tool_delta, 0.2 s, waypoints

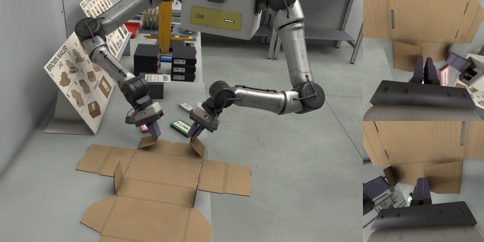R -54 711 1036, 44 84 -31, -86 50 13, 0. L 72 689 1010, -51 85 -15, -86 -49 17, 7. Base. Camera 762, 3 53 85, 100 -5 0

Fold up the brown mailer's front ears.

R488479496497495485501 L513515473503491525535 B500500500
